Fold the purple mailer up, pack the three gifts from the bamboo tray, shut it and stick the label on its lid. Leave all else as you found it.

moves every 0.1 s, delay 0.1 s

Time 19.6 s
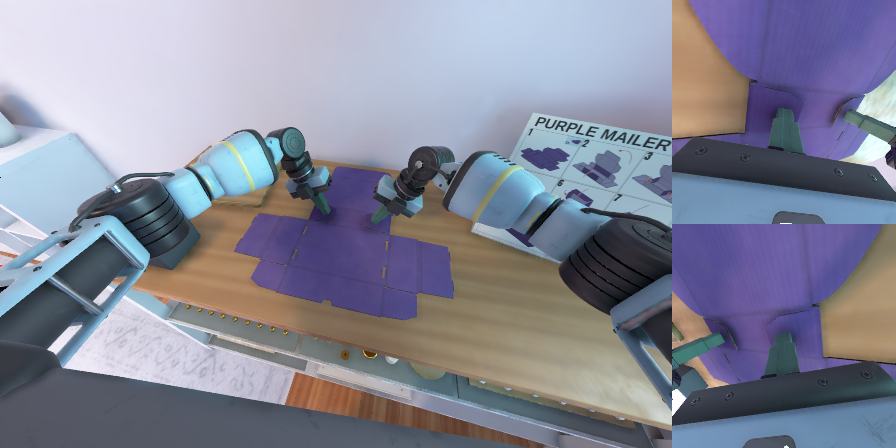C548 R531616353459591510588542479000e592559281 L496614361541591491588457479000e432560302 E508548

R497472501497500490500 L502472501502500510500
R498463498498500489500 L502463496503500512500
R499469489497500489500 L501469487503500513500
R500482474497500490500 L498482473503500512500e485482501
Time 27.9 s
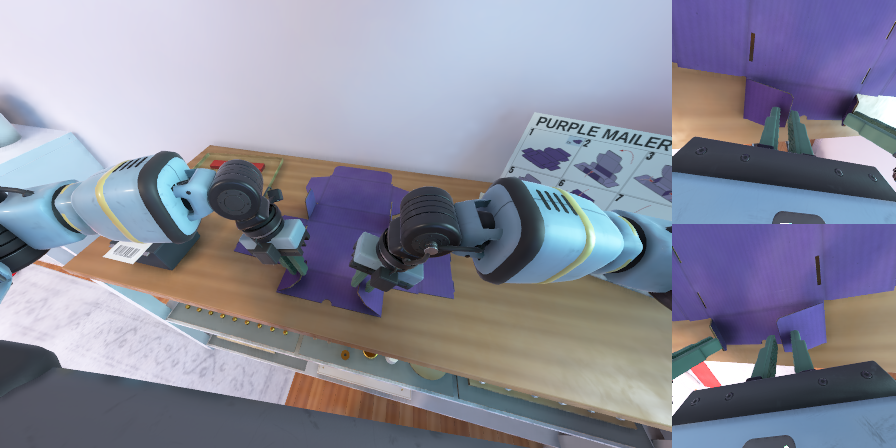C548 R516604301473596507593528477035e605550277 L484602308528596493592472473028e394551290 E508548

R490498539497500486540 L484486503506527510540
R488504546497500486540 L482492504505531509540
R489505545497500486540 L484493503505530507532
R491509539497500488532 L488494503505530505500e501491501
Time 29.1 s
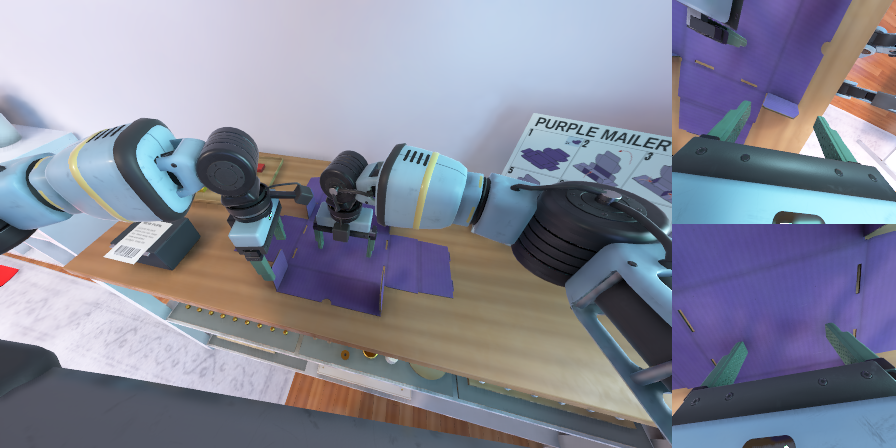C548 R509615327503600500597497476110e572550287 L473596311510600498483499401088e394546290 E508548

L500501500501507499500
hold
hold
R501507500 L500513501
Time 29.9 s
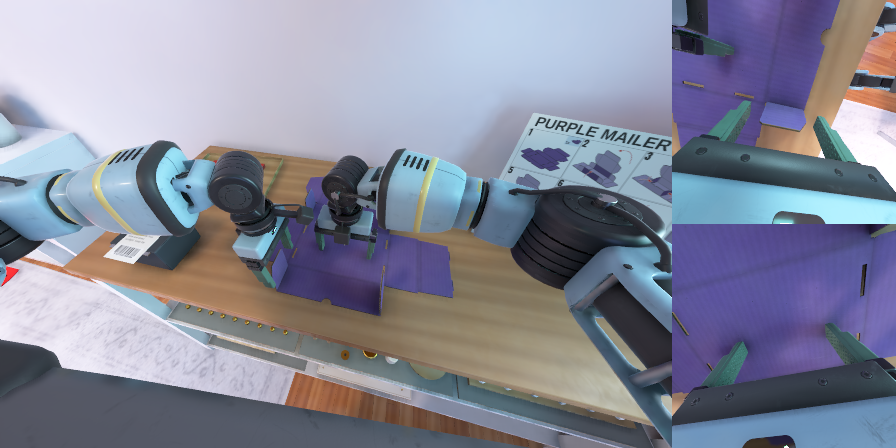C548 R509618328501600500597499477110e573552287 L473608311510599498477500403088e394551290 E508548

R501512500499501498500 L502504509
L502494510
L502490509
L502488511
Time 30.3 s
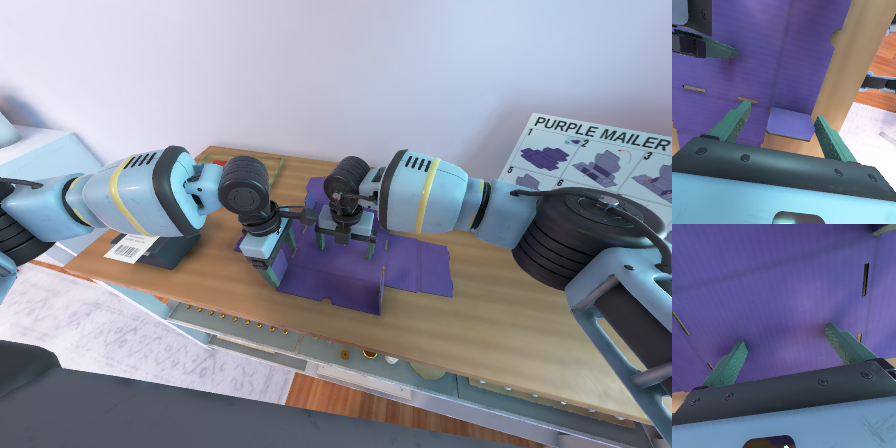C548 R509618328500600500597500476109e573552287 L474608314510599498477500403089e395551291 E508548

R501512500 L502486515
L504485521
L506485527
L507489532
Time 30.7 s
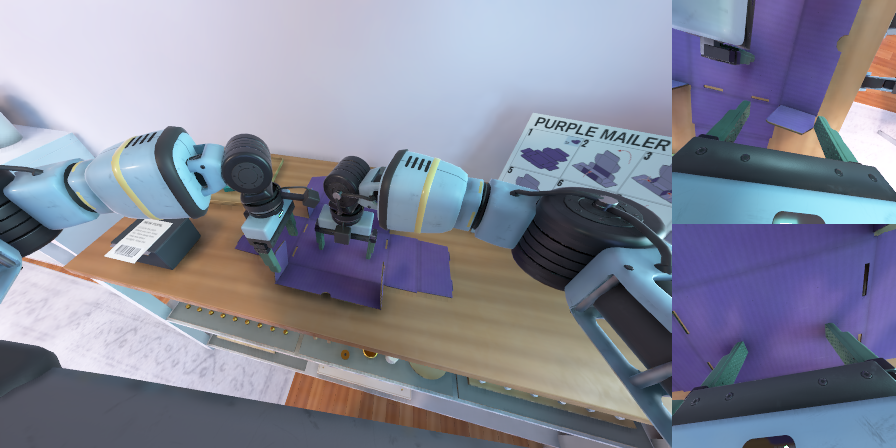C548 R509618328500600500597500476109e573552287 L476600321510599497477499403090e399548294 E508548

L508494535
L508501535e518497509
L508507534e518499508
L506511529
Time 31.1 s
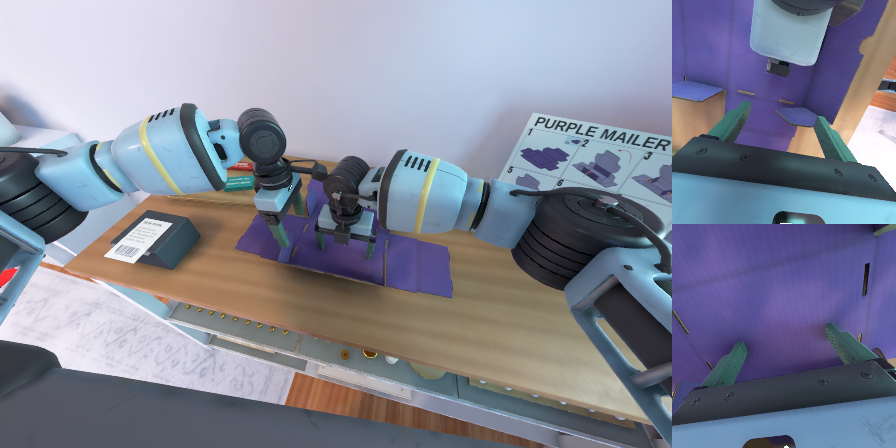C548 R509618328500600500597500476109e573552287 L479598334510599496477499403089e407546298 E508548

L505513522
L502511513
hold
hold
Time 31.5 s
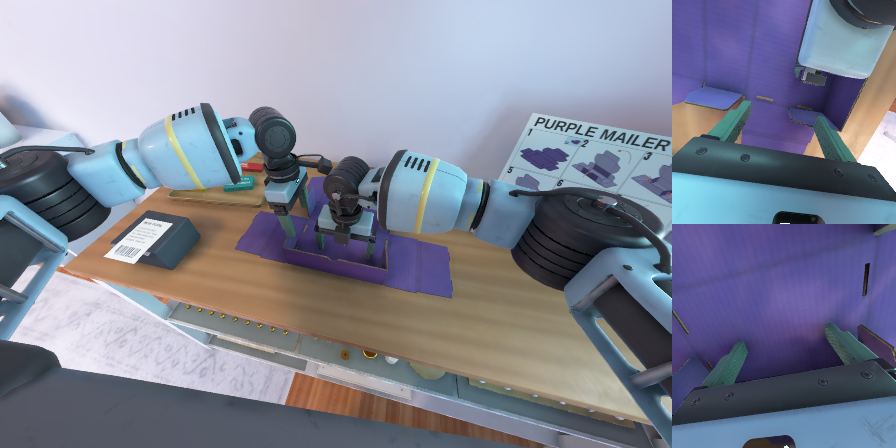C548 R509618328500600500597500476109e573552287 L481600340510599497477499403088e411548299 E508548

hold
L499497500
R502510500 L500488499500501500522
R503498500 L502485498
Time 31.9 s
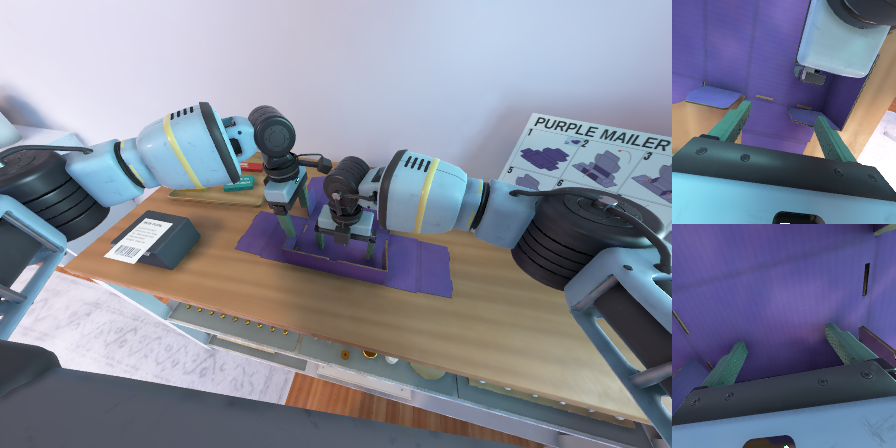C548 R509618328500600500597500476109e573552287 L480598340510599497477500403089e411547299 E508548

R506485500499500497460 L505489496500500499500
R516474502501500498460 L509493492500500498500
R528470504503500499460 L513496489500500498500
R536472506503500500460 L518500488500500497500
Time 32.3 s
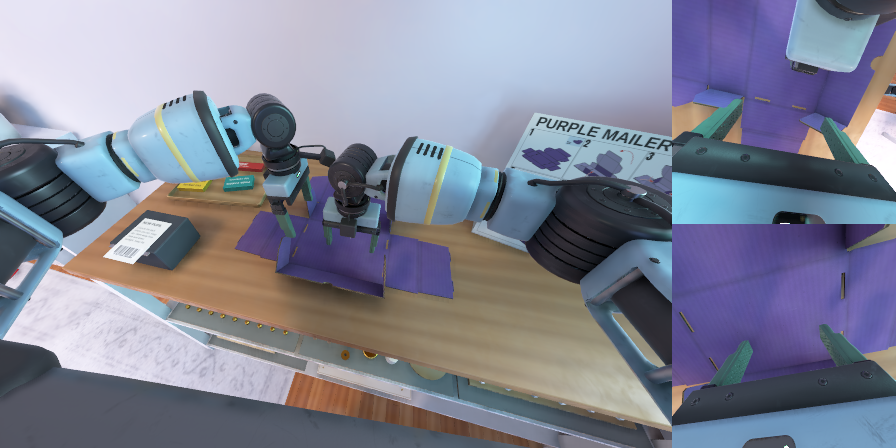C548 R516609328503600502597498476080e580546286 L484594336512599497476500403110e411545299 E508548

R538474508503500501460 L522503490499500495500e506502502
R537477512503500500460 L526507491498500493500
R533481518503500500460 L531510491498500492500
R527486528504500500463 L537514490497500491500
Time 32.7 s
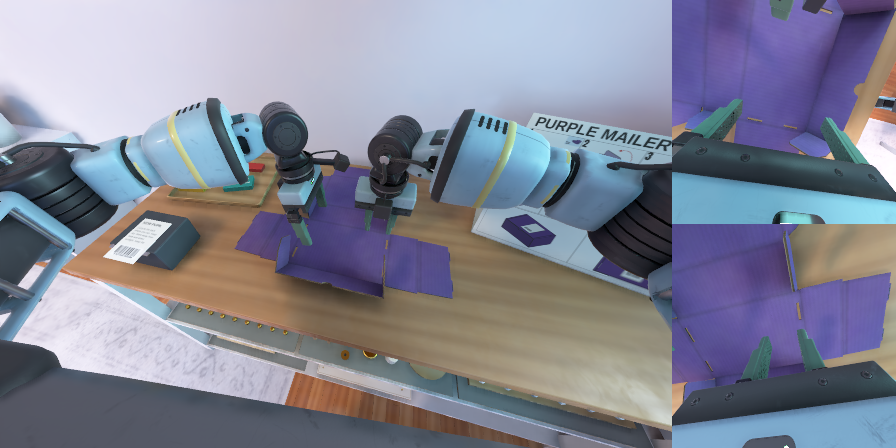C548 R530600333502600506597500476030e590542283 L493596332520598495476500403110e413547300 E508548

R523492536504500499500 L540515491497500490500
R519497543504500499500 L537519492498500490500
R517499546505500499500 L531522493498500491500e511517500
R516500547505500499500 L519528495
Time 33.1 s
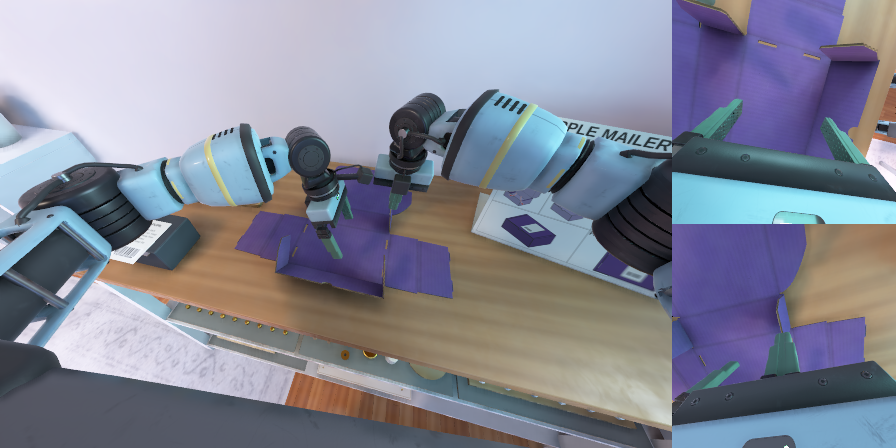C548 R541596351503599513597500476000e587540284 L511604328535593491476500403110e422556301 E508548

R515500544505500499500 L508530498500500498500
R509501528 L502521499
hold
R500500501501500499500
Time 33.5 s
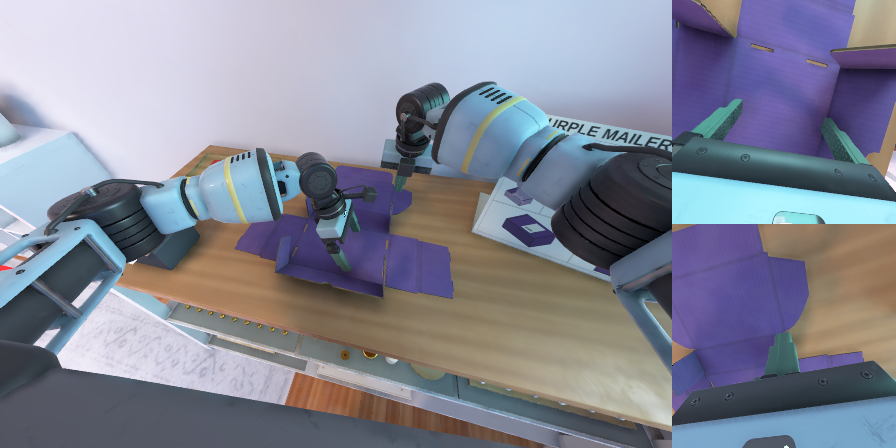C548 R545596363503599516597501476000e579541286 L513613328536593491476500403110e423560300 E508548

hold
R500503500 L499501501
R499515500 L499507504
R500527499 L500512505500501500500
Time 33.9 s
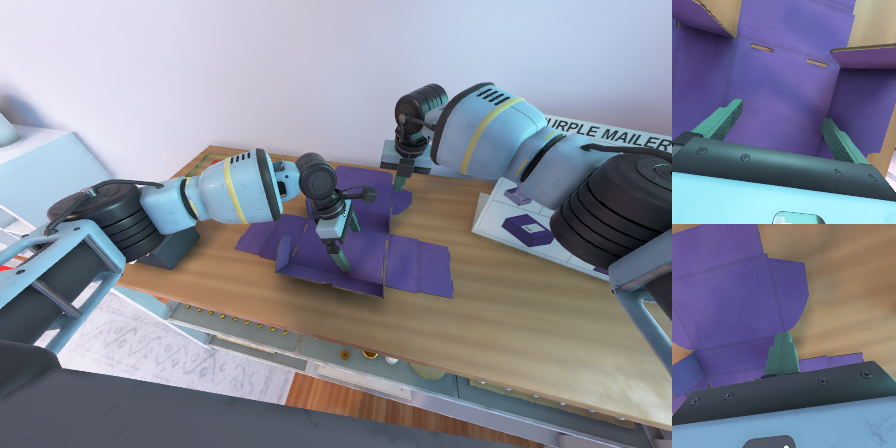C548 R545597363504598517597500476000e579541286 L513613328536593492476501403110e423561300 E508548

R500533498500501500500 L501510503
R500530497 L501506501
R499518495 L500507500499500500500
R498505492 L500508500
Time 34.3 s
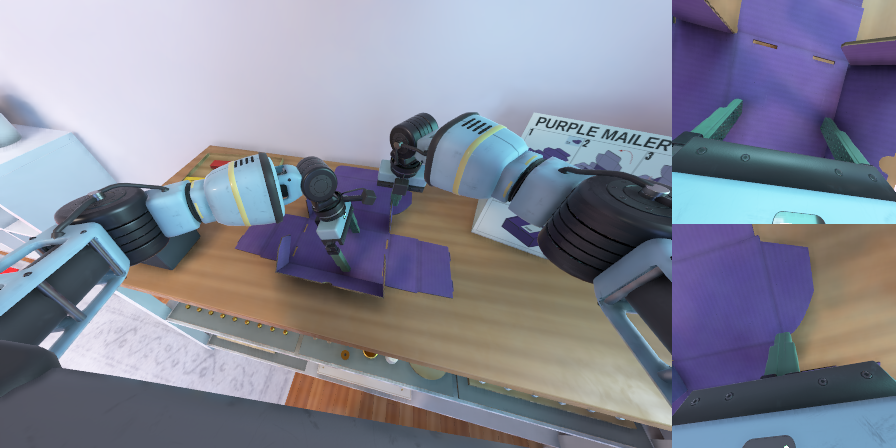C548 R545610362505598517597500475000e580548286 L513616329537593491475501403110e424562300 E508548

R498495492
R498491492
R497488489501500500500
R496485486503500499500e517486496
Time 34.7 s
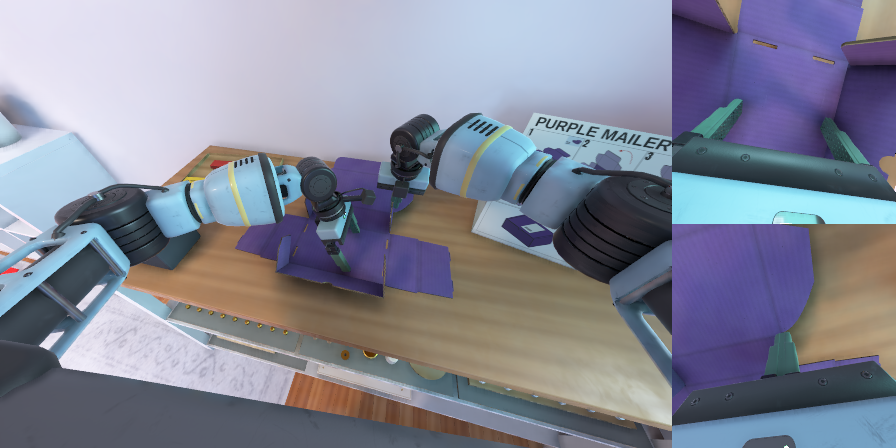C548 R545607359505598518597500474000e583547285 L513616329537593491475501403110e424562300 E508548

R495485481503500499500
R492487475503499499500
R491490469503499499500
R491495466504500499500
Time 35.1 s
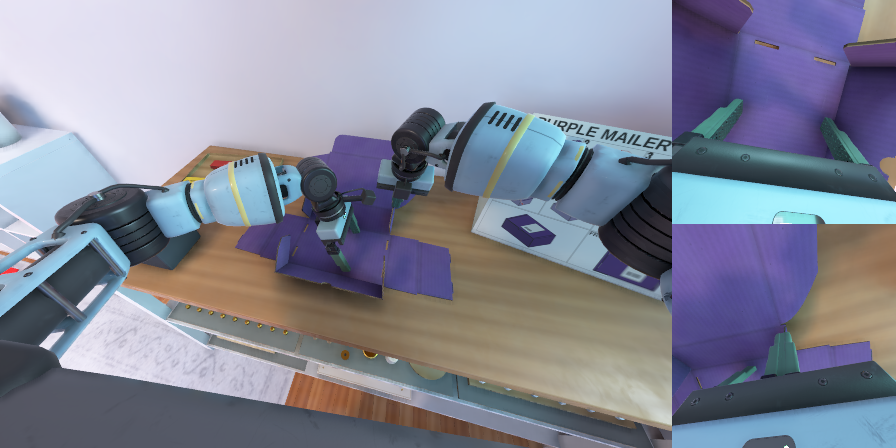C548 R542600352506596526597500475000e591541283 L513616329537593491475501403109e424562300 E508548

R492502467503500499500
R492507469502500499500
R494510474502500499500
R495510479501500499500
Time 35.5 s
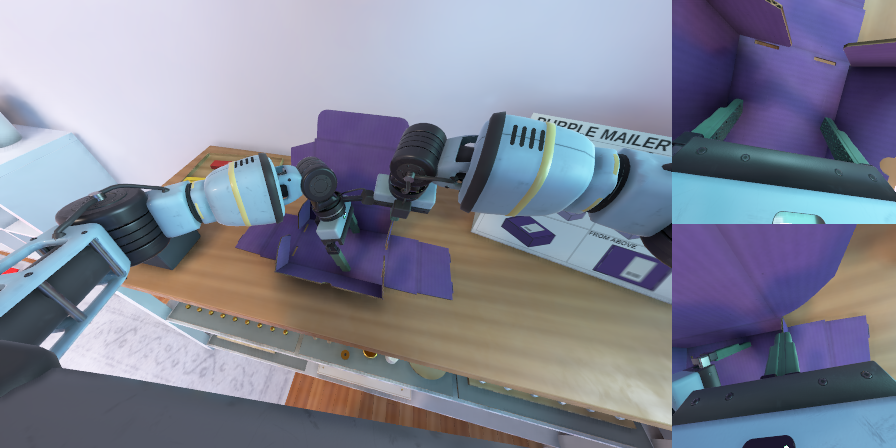C548 R539599339508594533597501475000e599539280 L513616330537593491475501403109e424562300 E508548

R497509488
R499507496
R500505500
hold
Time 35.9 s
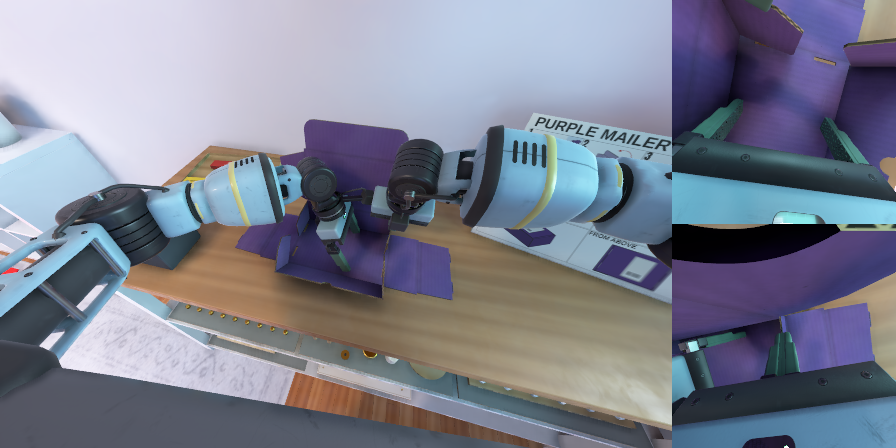C548 R538601334508594533597500475000e600539280 L513616330537593491475501403109e424562300 E508548

hold
R500508501 L495487499500500502495
R500512501 L490467497501500505500e494476504
R501512502 L482458494502499507500
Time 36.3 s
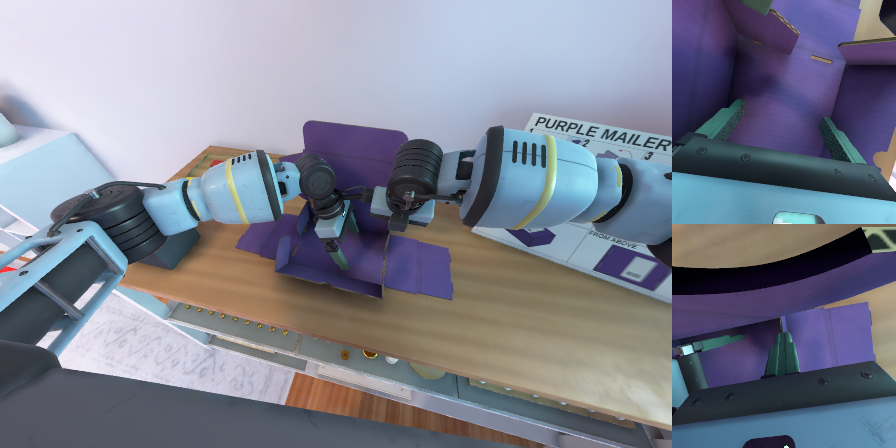C548 R537601334508594534597501475000e600540279 L511609329534594492475501403104e423558301 E508548

L473467488502499509500
L463480484502500512500
L456490481503500514500
L453496487502500512500
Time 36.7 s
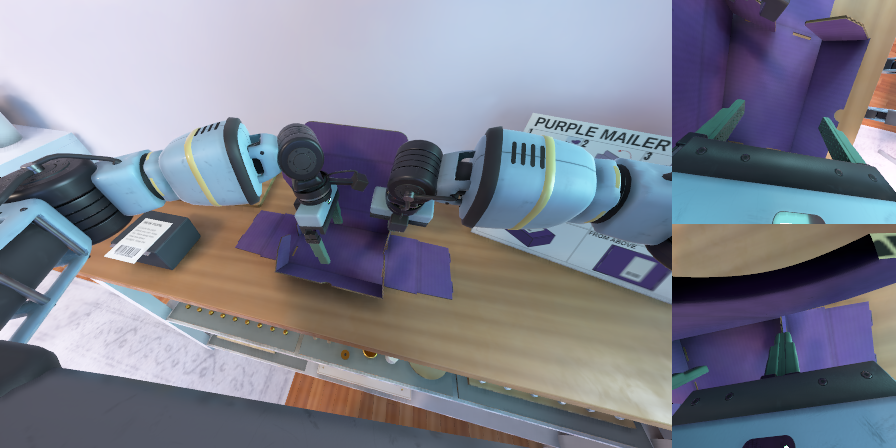C548 R537601334508594534597501475000e600540280 L497599322518598496475501403104e413549300 E508548

L454499496501500508500e469489489
L456501506e469493487
L461501513500501502488
L478500518500501503500
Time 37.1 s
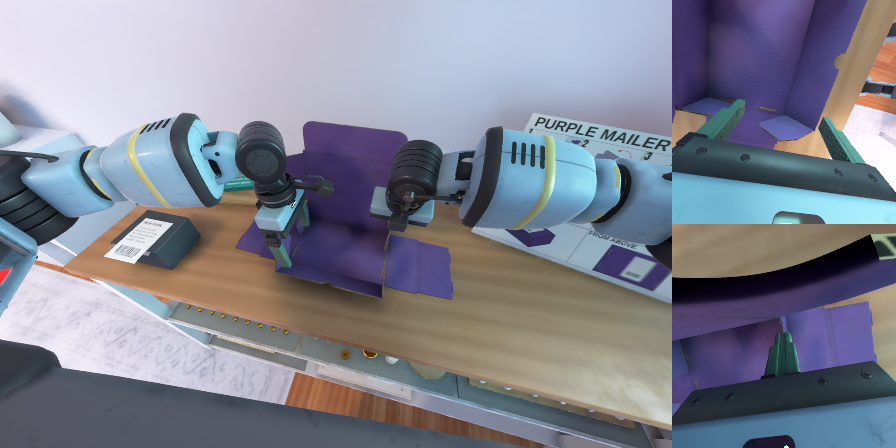C548 R537601334508594534597501475000e600540280 L478598323511599498475501403104e401546295 E508548

L497498520501500504475
R502512501 L506498522501500505500
L507499523501500505491
L506502523501500505500
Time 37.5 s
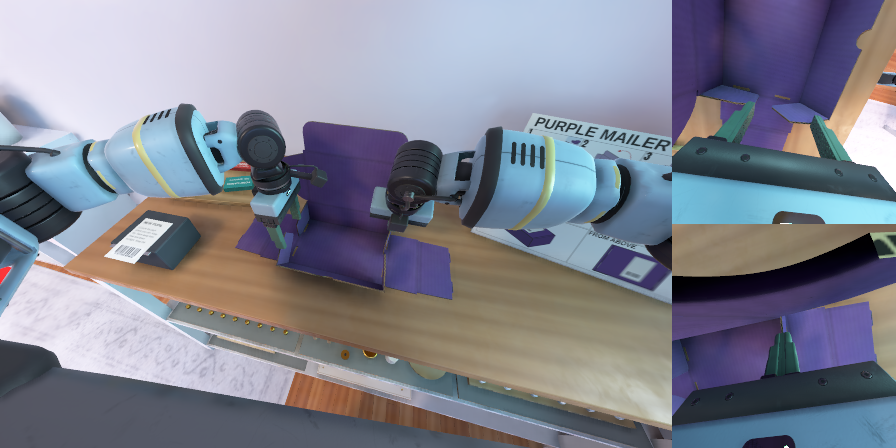C548 R537601334508594534597501475000e600540280 L478597331504600499475500403070e406545297 E508548

L505506521502500504500
L505509518501500503500
L504511516
R502512501499500499500 L503511510
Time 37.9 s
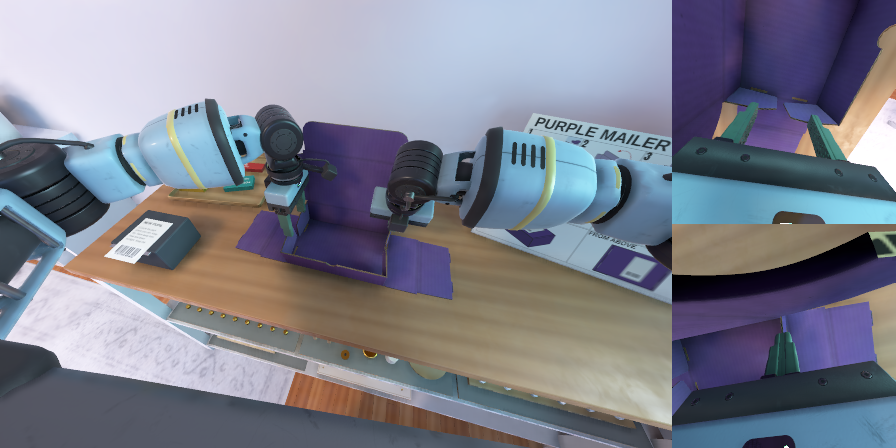C548 R537601334508594534597501475000e600540280 L480599339500600499475499403070e413546300 E508548

L501511504
R502509501 L500514501
R502506501 L500518499500500500496
R502505501 L499518498500500500500
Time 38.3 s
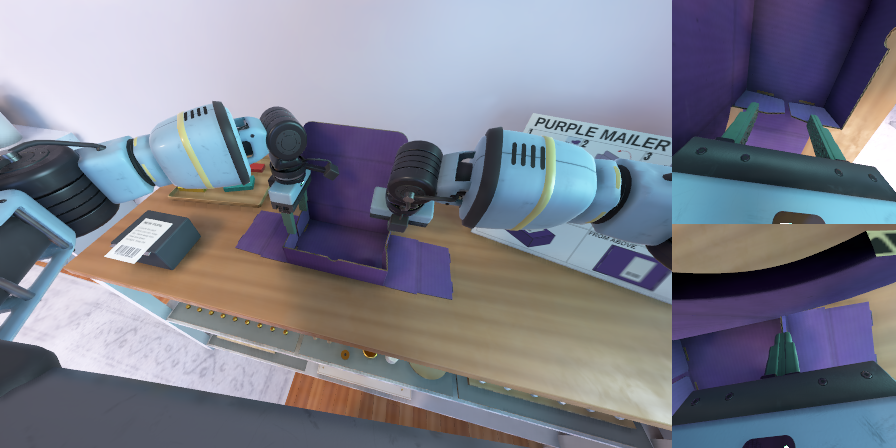C548 R537601334508594534597501475000e600540280 L480601341500600500475500403066e414546300 E508548

hold
hold
R504496500
R509489497497500500500
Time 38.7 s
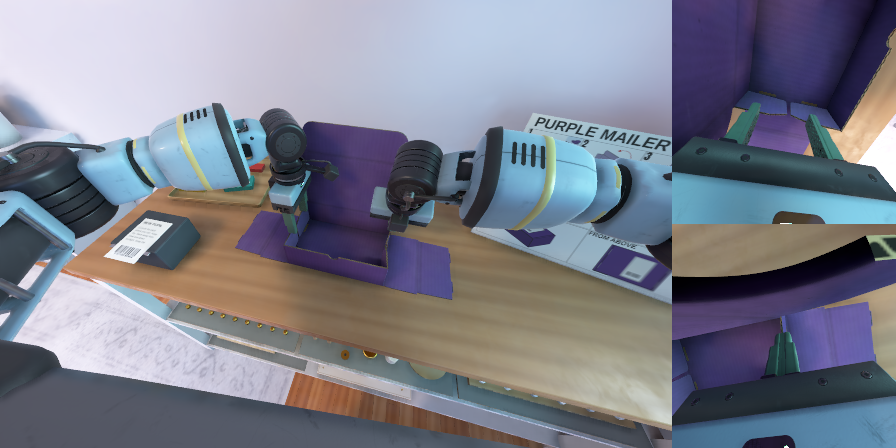C548 R538601334508594533597500475000e601539279 L480601341501600502475502403065e414547300 E508548

R522490487493500502500
R536499476489500503500
R543506472487500503500
R544510472486500503500
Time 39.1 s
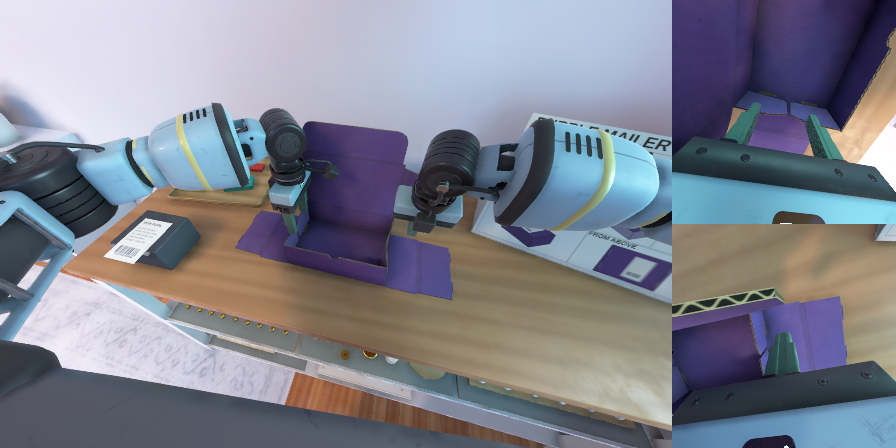C548 R551599325505598520597501475000e613539272 L480601341500600502475502403065e413547300 E508548

R544516475488500503500
R543523479490500502500e529508474
R542529483491500502500e523509477 Le500503500
R538529487492500502500
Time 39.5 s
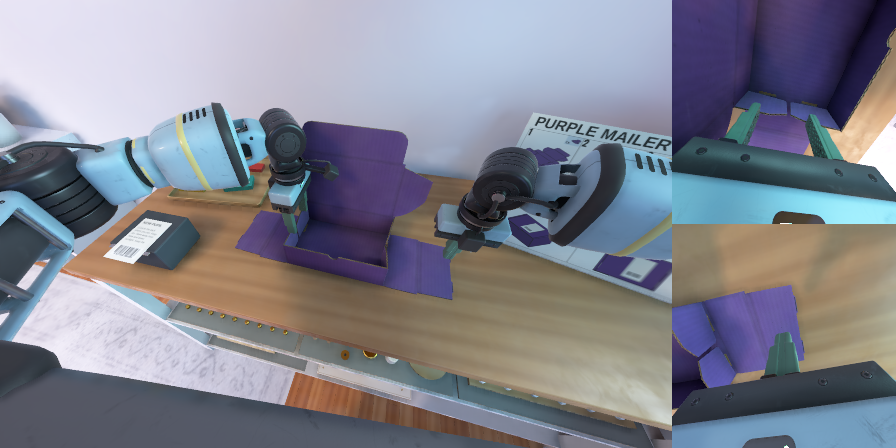C548 R570608315501600504597500475000e626542261 L480600341501600502475502403065e413546300 E508548

R524519493495500501500
R508507498
R500501501
hold
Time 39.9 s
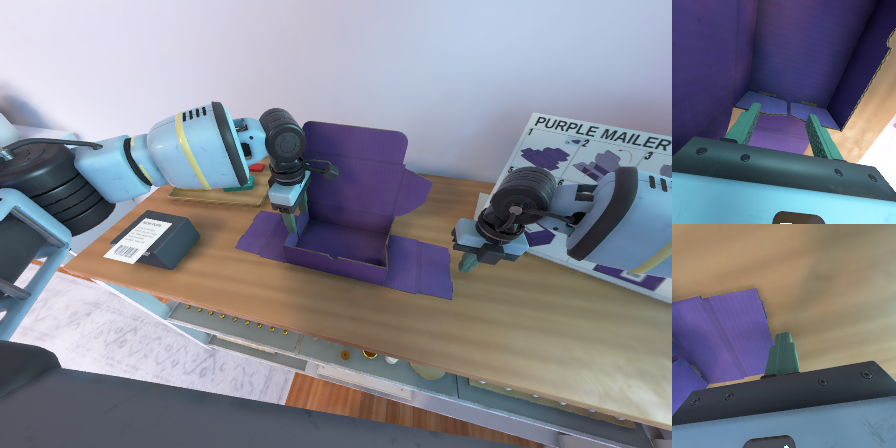C548 R577613313500600500597500475000e629545257 L480601341501600502475502403065e414545300 E508548

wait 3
R499500502
hold
hold
R500501501
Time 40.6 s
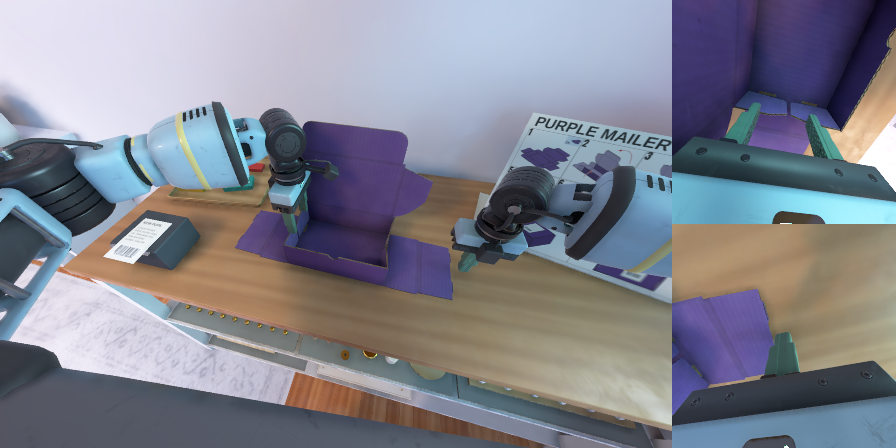C548 R576613313500600500597500475000e628545258 L480601341501600502475502403065e413545300 E508548

hold
R499507500
R499518499
R496520500500501500500 L499515495
R491511502
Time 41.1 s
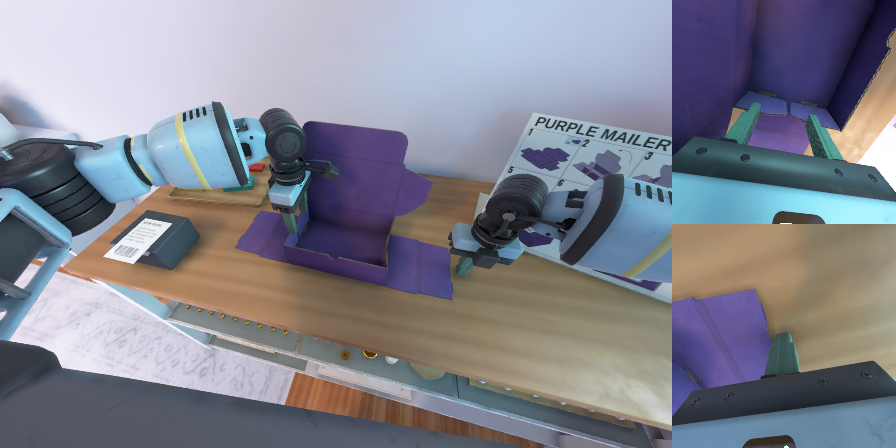C548 R576619313500600500597500474000e628547258 L480601341500600502475502403065e413545300 E508548

R489502503
R492502502
R496499502
R496493502
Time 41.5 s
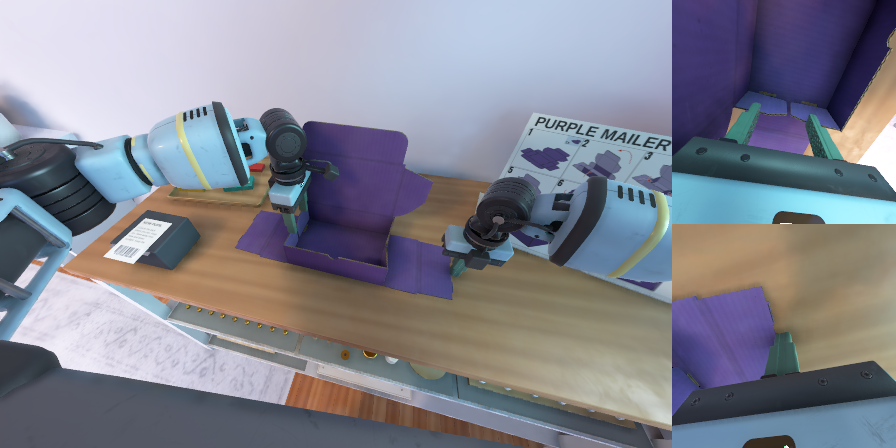C548 R574618313501600500597499474000e626547260 L480601341500600502475502403065e413545300 E508548

R495487502
R493483502
R490482503
R487483504
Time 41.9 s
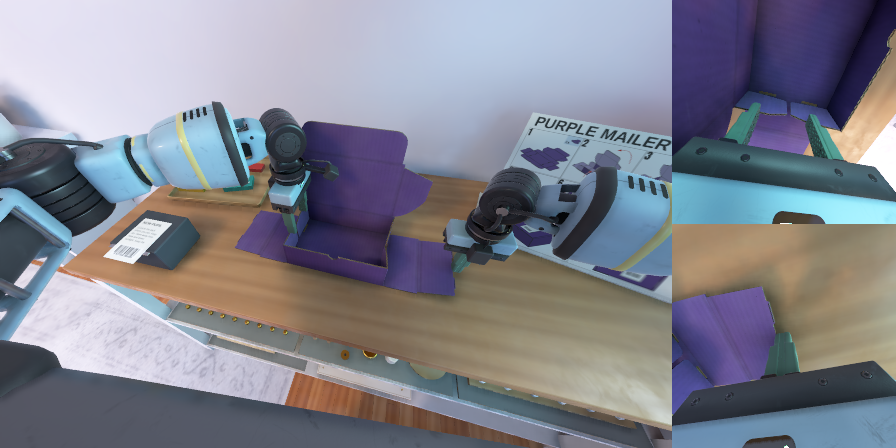C548 R573613313501600500596499474000e626546260 L480601341500600502475502403065e413545300 E508548

R483484505
R479485506
R474487508
R470491508e483494516
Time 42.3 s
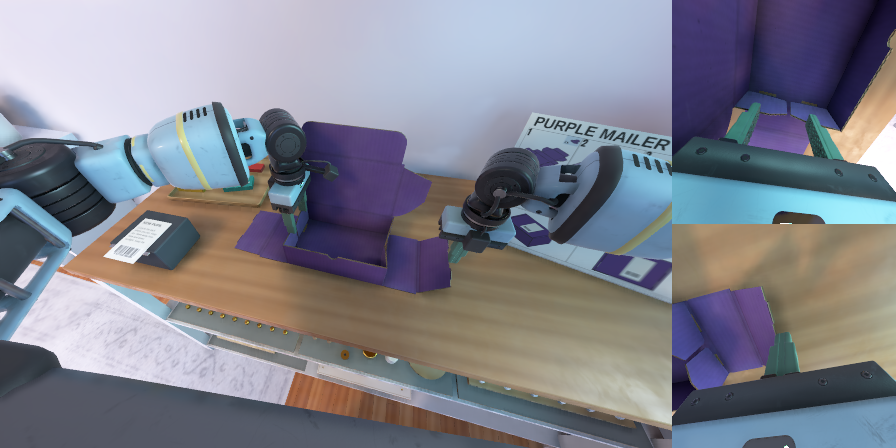C548 R566604316501600500596499473000e622542265 L480601341500600503475502403065e413545300 E508548

R468497509e481496517
R469499509
R470503509
R472510509
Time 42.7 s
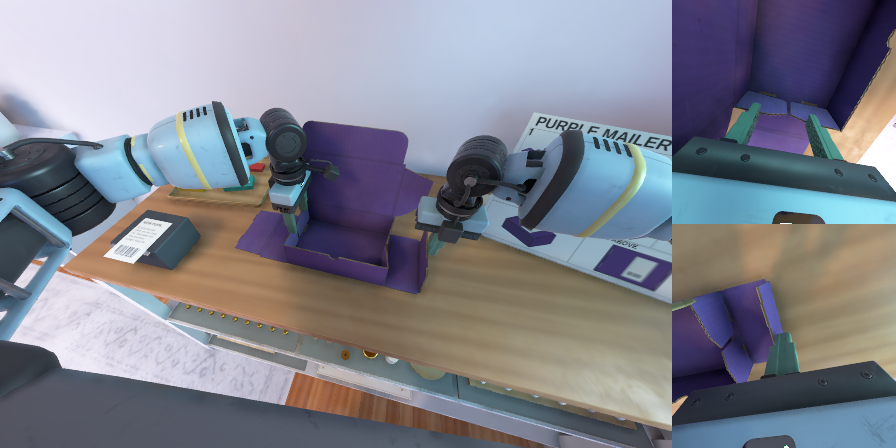C548 R553604319500600500597500474000e613541272 L480600341500600502475502403065e414545300 E508548

R476517508
R480523506
R487524504
R495522502
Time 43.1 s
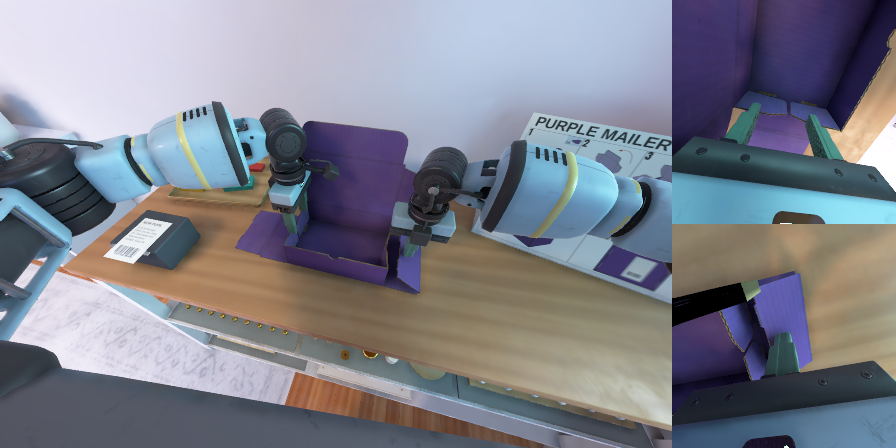C548 R545612321500600500597500474000e606546276 L480600341500600502475502403065e414545300 E508548

R499507501500500501540
R500485501500500502500
R500469501501500503500
R500464501501500503500
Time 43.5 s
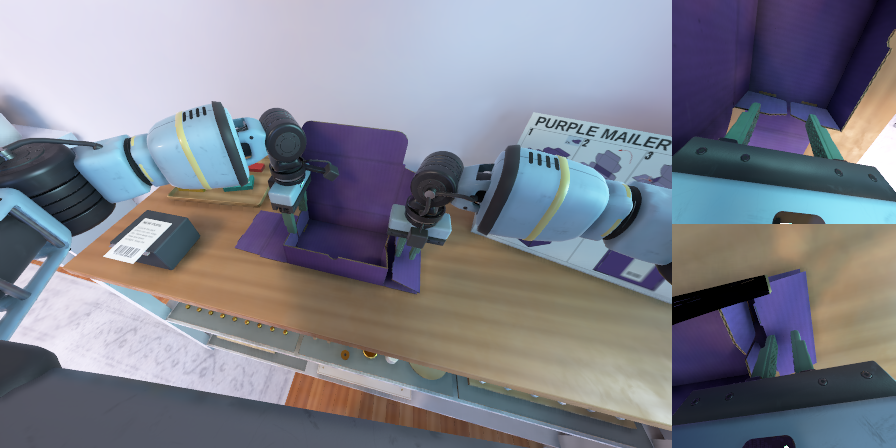C548 R544607321497600501596503474035e608544275 L480601341500600502475502403064e414545300 E508548

R502465500501500505540e512482492
R507465499502500509540
R509473498502499508540
R505488499501500504540
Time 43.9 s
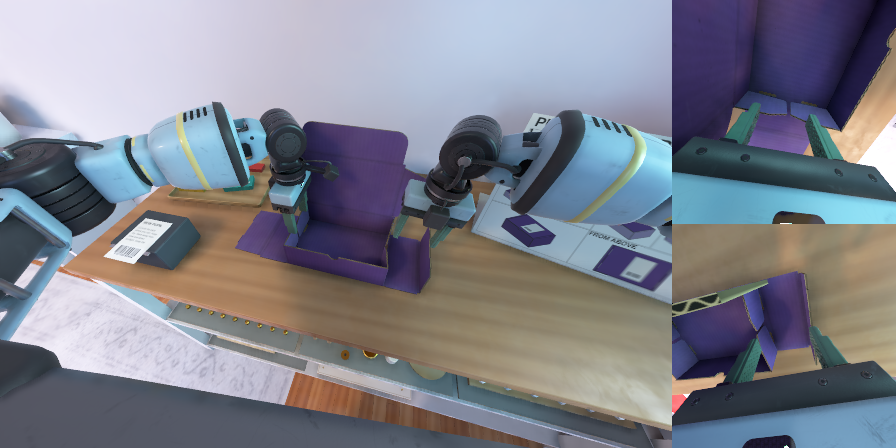C548 R547593320487599504596513474083e614539271 L480601341500600502475502403064e414545300 E508548

R500499501500500501527
hold
hold
hold
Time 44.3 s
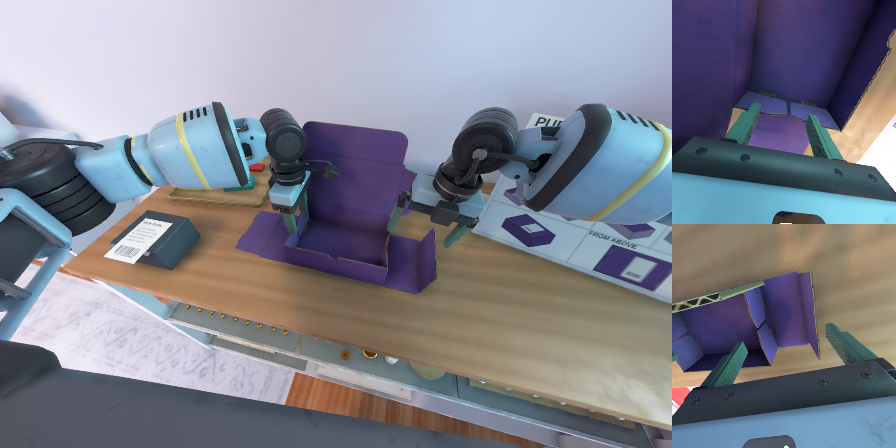C548 R547593320486599504596514475110e615539271 L480601341500600502475502403064e414545300 E508548

R501517500
R501533500499500499500
R493537502
R485533505499500498500
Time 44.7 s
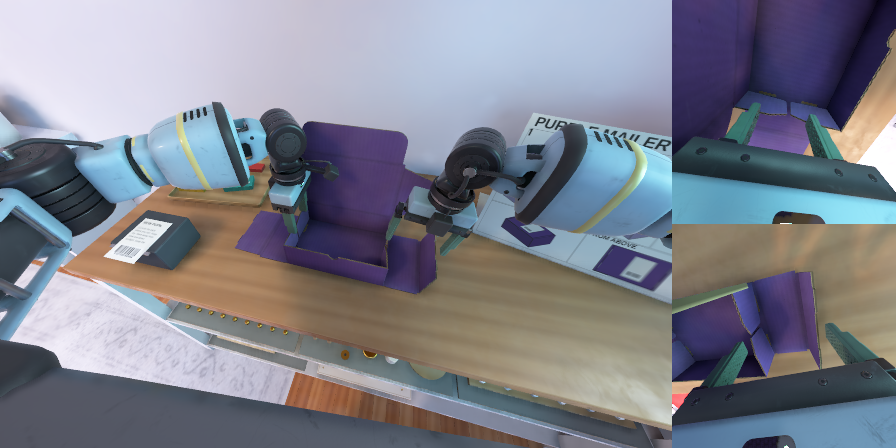C548 R547602320487599503596513474110e615542271 L480601341500600502475502403064e414545300 E508548

R487532504
R494531502500500498500
R499525501500500498500
R498516502500500498500
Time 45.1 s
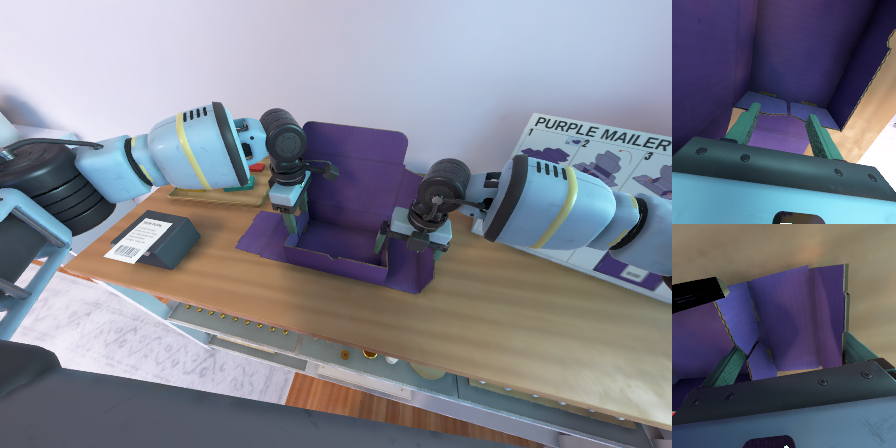C548 R543615321490599502596510474110e610549274 L480601341500600502475502403064e414545300 E508548

R494508503
R490504503
R490503503 L499515495
R492500502 L498515495
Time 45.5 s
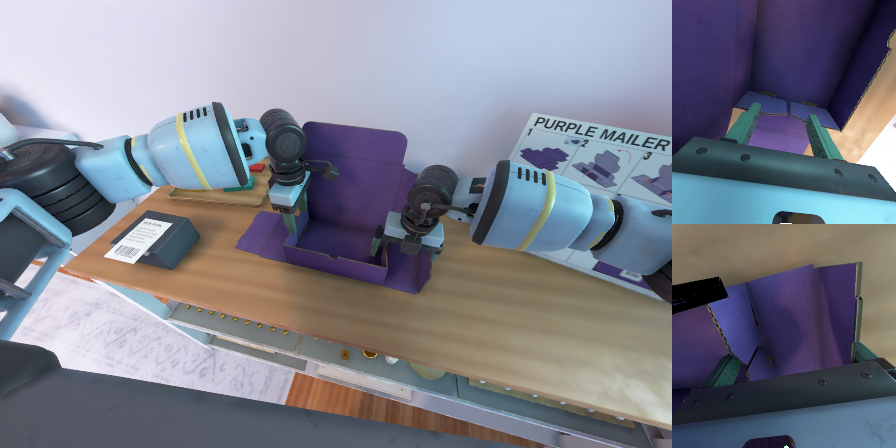C548 R541618322494600502596506474110e606550276 L480601341500600503475502403065e413545300 E508548

R492491502502500507500e506496497
R491480502503500511500 L498515496
R490473503503499512500 L498515496
R488474504503499511500 L497515496
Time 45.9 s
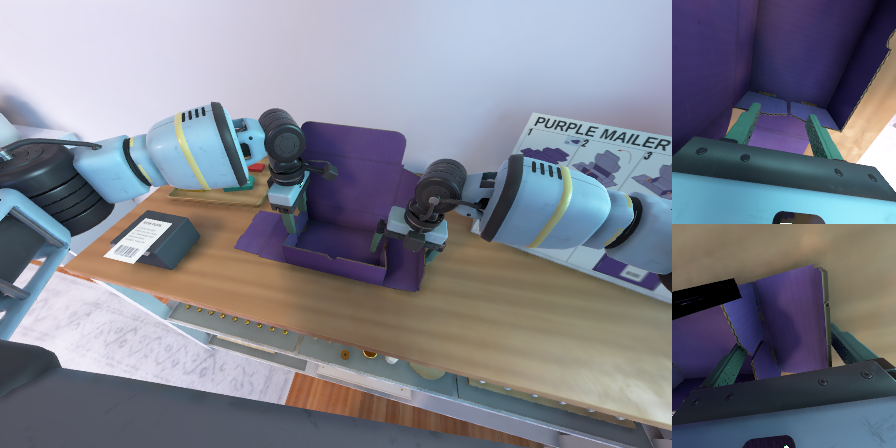C548 R540611322484599504595516474110e610548274 L479601341500600502475502403064e413545300 E508548

R487477504503499510500
R488485504502499508500 L497515497
R499508501500500501500
R508528499498500495500
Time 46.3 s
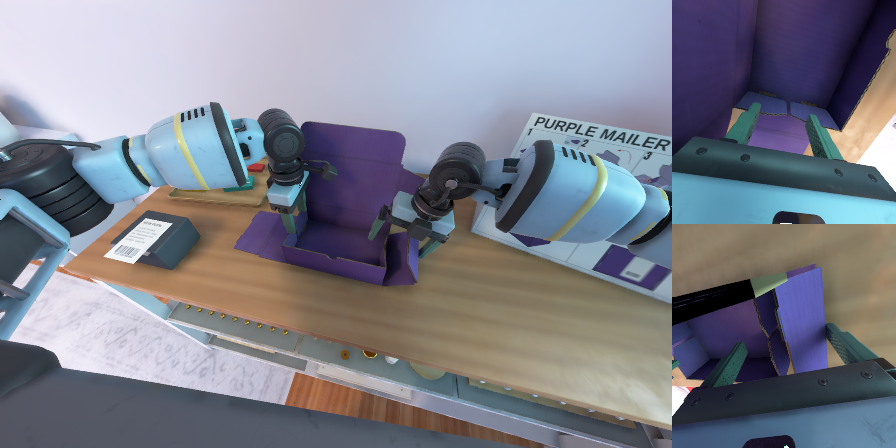C548 R539606323478597506594523474110e611547273 L479601341501600502475502403064e413546300 E508548

R503527500499500496500
R493512502
R487493504501499505500
R483481505502499509500
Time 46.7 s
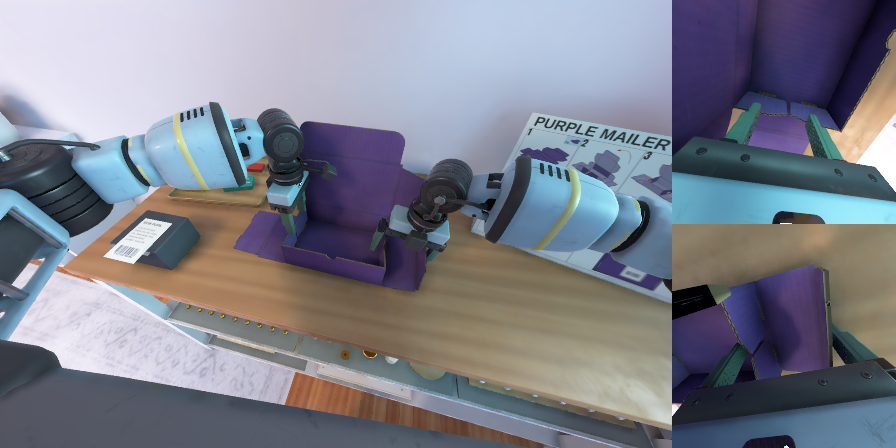C548 R539612322482598505595519474110e610550274 L479601341500600502475502403064e412546300 E508548

R480476506503499512500
R478476507504499513500
R475477507504500513500
R472481508504500514500e499500501
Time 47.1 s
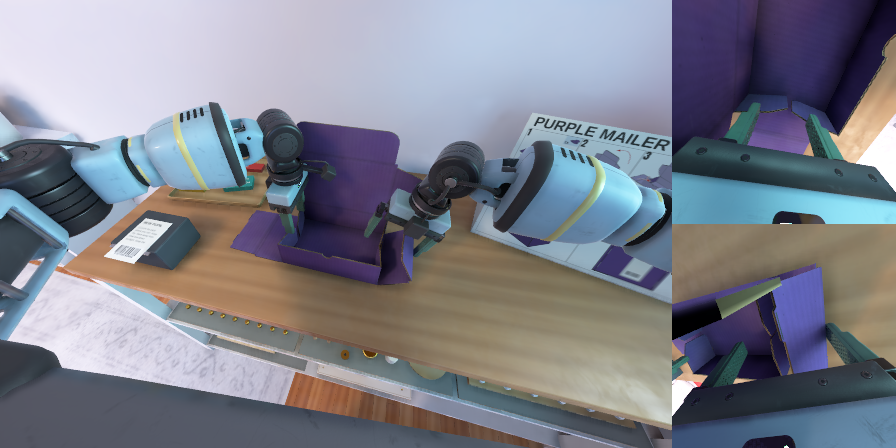C548 R533601324469595509591532475110e611548273 L478601341500600503476502403065e412546300 E508548

R475489507504499517500
R482497505505499520482
R493503502506499524500
R502506500506499526500
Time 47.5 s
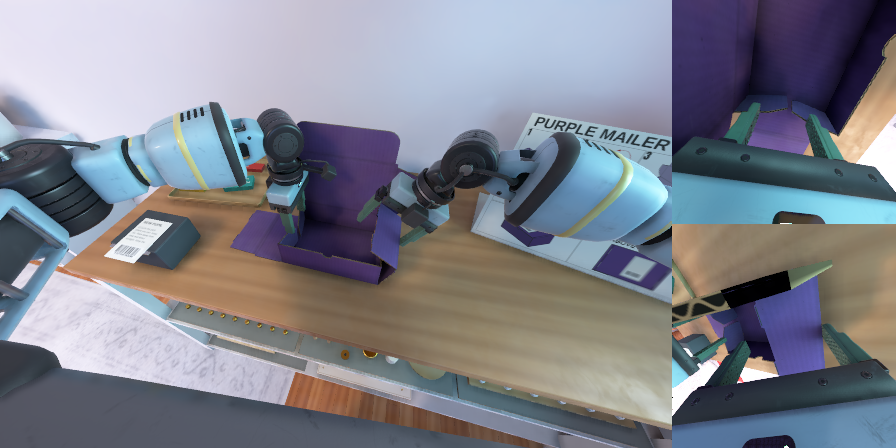C548 R528593326448584514582554478091e616550270 L479601341500600503476503403065e413546300 E508548

R504509500504500519500
R499511501502500509500
hold
hold
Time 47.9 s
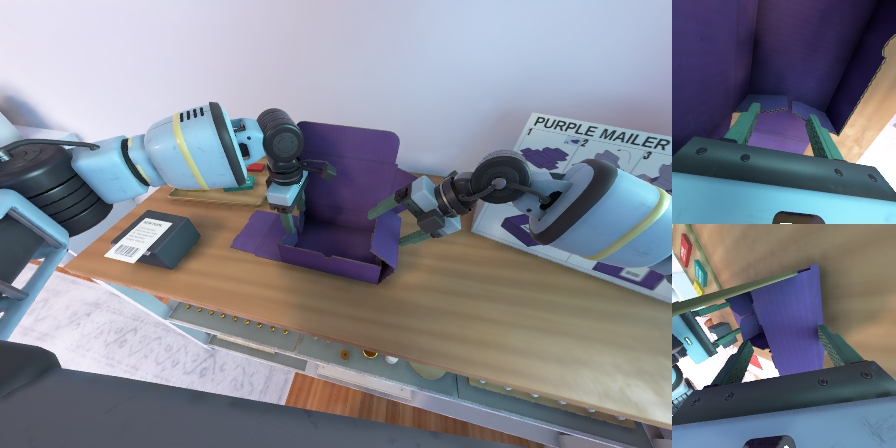C548 R531593325437576517573565480091e621555264 L479601341500600503476503403065e413546300 E508548

hold
R500505503499499498519 L498515497
R505499503498499492500 L496515497
R510496502497500487500 L494515498
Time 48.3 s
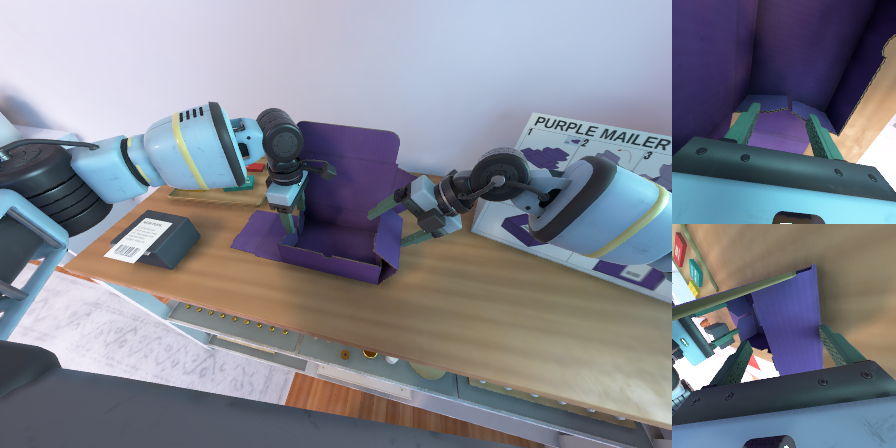C548 R532592325442580515577560479109e620553265 L479600341500600502475502403065e412545300 E508548

R516498499496500482500 L492515498
R519501497495500479500
R519502496494500478500e488476511
R519502496494500478500
